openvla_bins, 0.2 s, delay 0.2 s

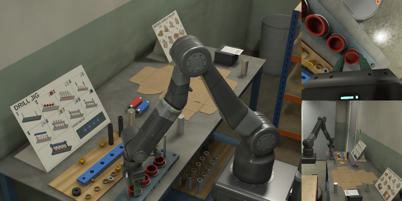R -60 323 1576, 0 85 53, 35 49 -80, 45. Base. Camera 1147, 0 -85 -53

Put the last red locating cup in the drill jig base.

128 128 128 128 128 128 139 128 128 128
